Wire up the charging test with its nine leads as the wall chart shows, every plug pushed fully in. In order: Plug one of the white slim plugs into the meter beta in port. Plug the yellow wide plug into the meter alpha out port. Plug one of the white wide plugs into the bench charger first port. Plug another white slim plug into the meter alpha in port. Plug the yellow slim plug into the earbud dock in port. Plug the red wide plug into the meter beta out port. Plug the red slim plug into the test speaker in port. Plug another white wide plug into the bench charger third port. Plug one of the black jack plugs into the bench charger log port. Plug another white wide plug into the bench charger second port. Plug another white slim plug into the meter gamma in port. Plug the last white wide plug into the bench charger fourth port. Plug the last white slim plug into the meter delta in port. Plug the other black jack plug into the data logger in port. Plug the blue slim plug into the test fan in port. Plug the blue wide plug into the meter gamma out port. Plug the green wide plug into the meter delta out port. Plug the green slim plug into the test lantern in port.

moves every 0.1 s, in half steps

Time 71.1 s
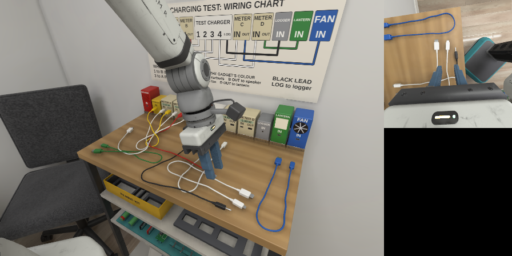C530 R508580336521597486445500416030e451455298

R491502595500514500500
R492506578500512500500
R494516551500508500500
R496526528500504500500
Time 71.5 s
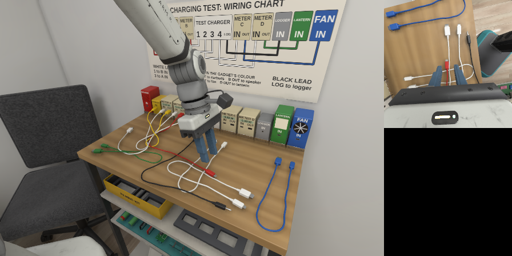C530 R507581349520597484439499420030e454459308

R498526513502502499500
R499518503
R500510500
hold
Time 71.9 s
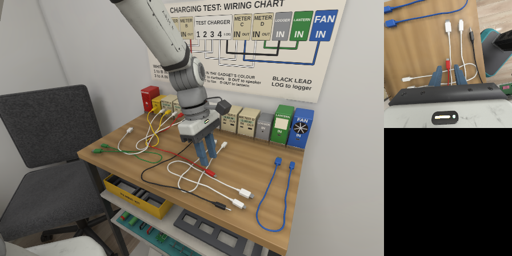C530 R507585351520597484439500421030e456460311

hold
hold
R500512500502502503500
R500524500504502507500
R500534500508504509500
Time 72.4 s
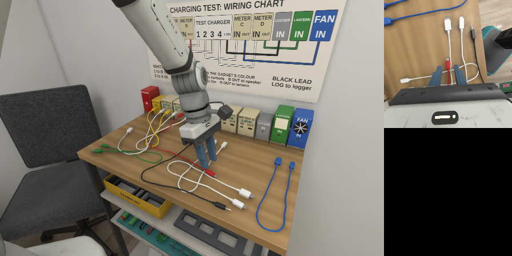C530 R507588351518597485438500422030e457461312

R500532500509504511500
R500530500508504509500
R500524500
R500518500
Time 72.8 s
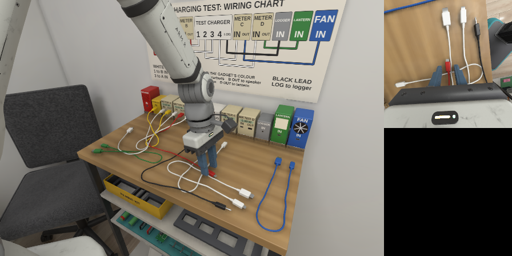C530 R507594351512599490436500423030e461464314

R500512500501500502500
R500508500
R500506500
hold
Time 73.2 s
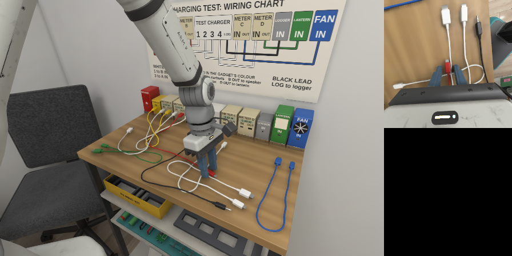C530 R507596351511599490436500423030e462464315

hold
hold
R499498498500500500470
hold
R498500501
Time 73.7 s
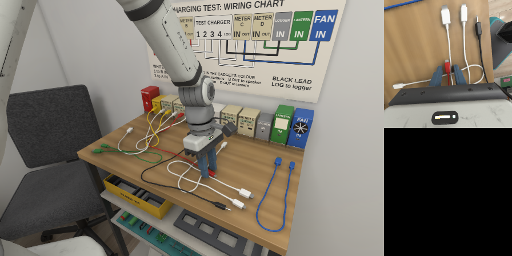C530 R507596351511599490436500423028e462464315

hold
R500500500
hold
hold
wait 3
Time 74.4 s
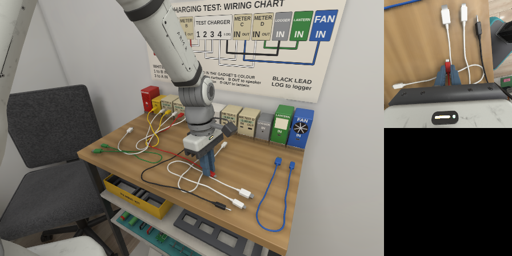C530 R507596351511599490436500423012e462464315

R500488500
R500472500
R500446500
R497430502500498500500
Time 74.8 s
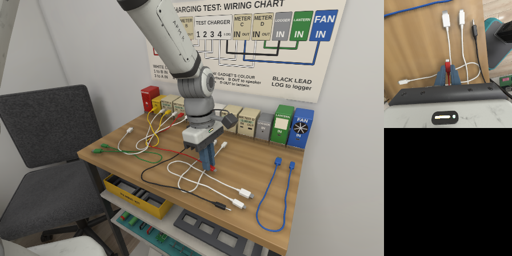C530 R507589351512599490436500423012e460462312

R490434514500492500500
R480452529499486498500
R467476549497474499500
R452492567499464498500
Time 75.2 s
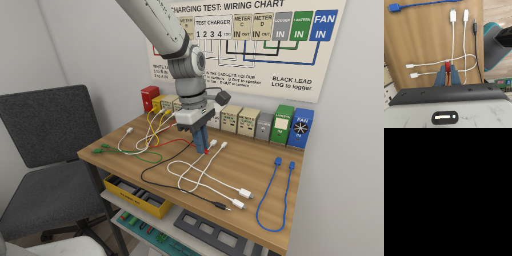C530 R502580358514599491447500415012e454459309

R440500582499456498500
R435500589499452498500
R432500592499450498500
R433500593501450497500
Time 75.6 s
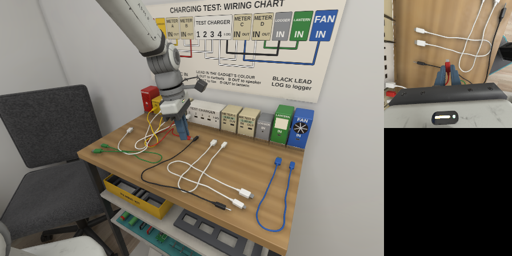C530 R489580376518598495478499402012e448460316

R430500593501450497500
R431500594501450497500
R431500594501450497500
R433500593502450499500
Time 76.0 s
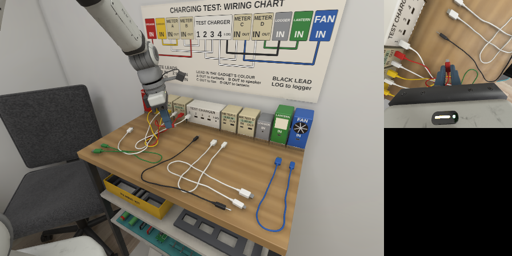C530 R475580395521598502513499401012e442464324

R432500592502450499500
R431500594502450499500
R430500595503450498500
R430500593503450498500
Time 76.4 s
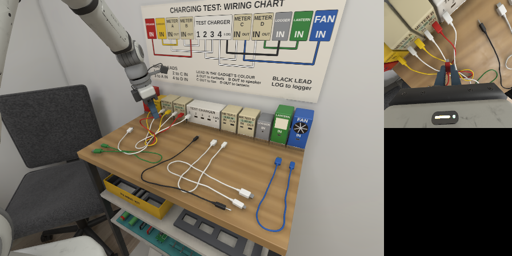C530 R461580414520598510547500412012e437468333

R430500593503450498500
R431500594503452498500
R431500594503452498500
R435502589503452498500
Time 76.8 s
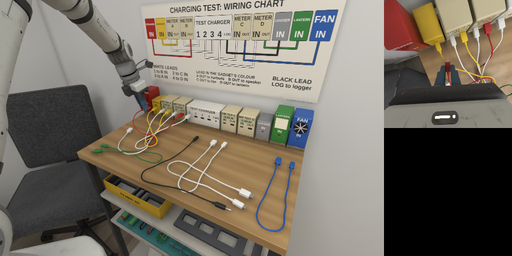C530 R446580433517597518574499433012e432475342

R446508580502458499500
R460516569502468499500
R480526555503480501500
R495530538503490501500
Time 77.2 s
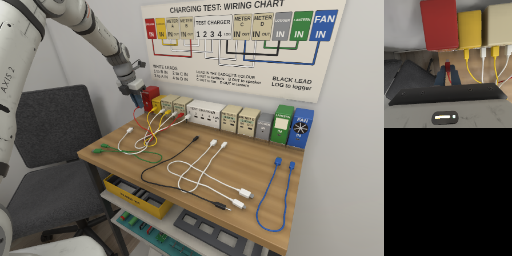C530 R439584447513597522586500449012e429484351

R505526523
R505516511500498500500
R503506505
hold
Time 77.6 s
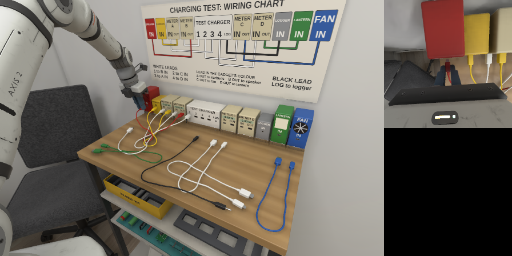C530 R440587449513597522587500451012e429488354

hold
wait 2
R502498499503500498500
R503496501507500496500
R504494502507500496500
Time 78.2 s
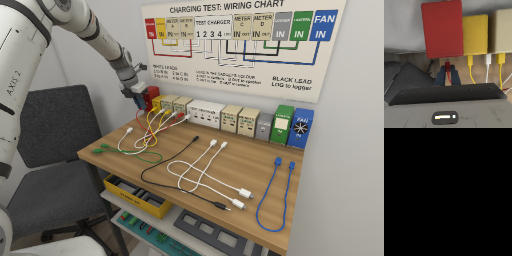C530 R441587449514596525587500451012e429487353

R504496507
R505498509
R505500509
R505498509
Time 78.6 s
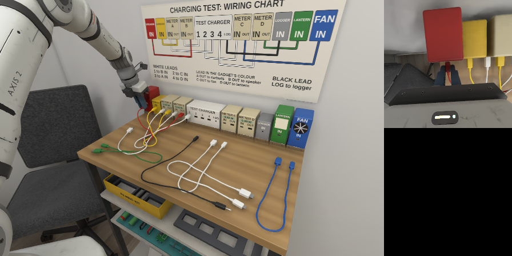C530 R442587451515596525587500450012e429488354

R507500507
R506500510
R508500514
R509500515
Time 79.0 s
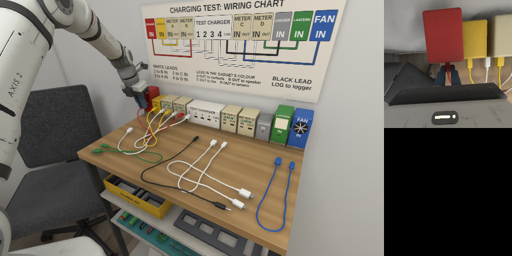C530 R442586451514596523587499450012e430489354

hold
R508500514506500499500
R508500509
R506500506
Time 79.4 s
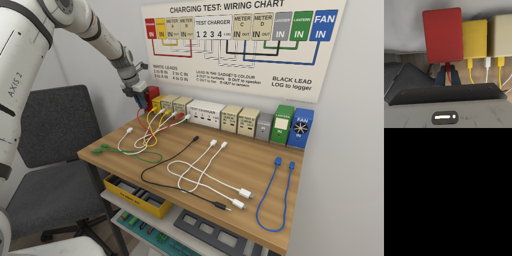C530 R442586451514596524587500450012e430489354

R505500504
hold
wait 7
R503502501
R502502499
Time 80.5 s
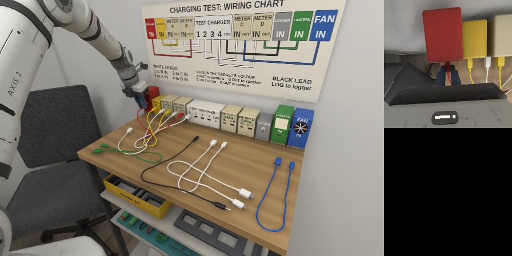C530 R442587451514596525587500451012e429488354

R498500497
R497500495
hold
R500502500
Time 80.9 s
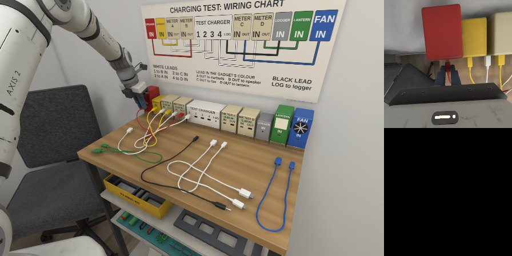C530 R441587450515595526587500450012e429487353

R503502505
R504502507
R505500509
R506500510
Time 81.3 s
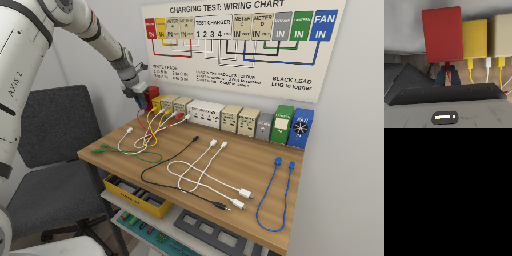C530 R442587451515596526587500450012e429488354

R507500512
R508500514
R509500515
hold
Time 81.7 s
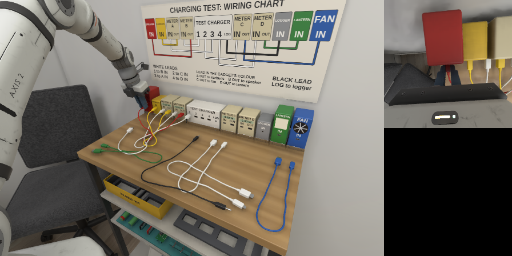C530 R442587452514596525587500450012e430490355

hold
hold
R502500503
R500500500
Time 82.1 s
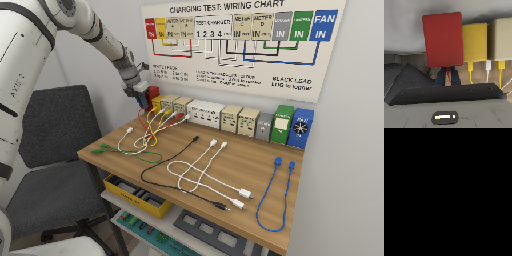C530 R442587452514596525587500450012e430490355

hold
hold
R500500500500500500510
R500500500500500500504
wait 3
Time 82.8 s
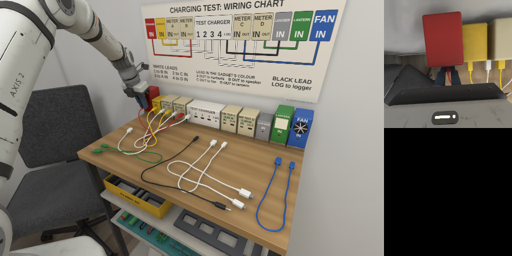C530 R442587452515596526587500450012e430489355

hold
hold
hold
R497488495
R495474489
